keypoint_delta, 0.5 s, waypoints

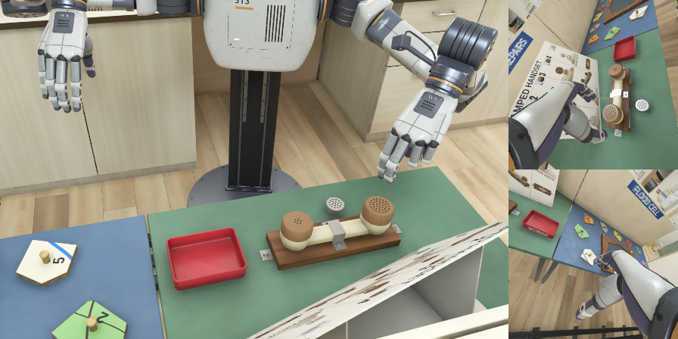R -297 477 759, 0 100 0, -1 0 -100, 96, tips 15 -12 123, 21 106 124, 4 106 125, -13 107 122, -28 104 102. L 283 522 632, 0 100 0, 64 0 77, 70, tips 15 -4 124, 24 -89 125, 7 -90 125, -10 -40 66, -21 -39 60. Camera 701, 3 66 75, 100 -5 0

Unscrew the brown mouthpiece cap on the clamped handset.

R500500500500501500500500500 L486564486533500456467499541t500501500i500500500m500500500r500500500l500500500
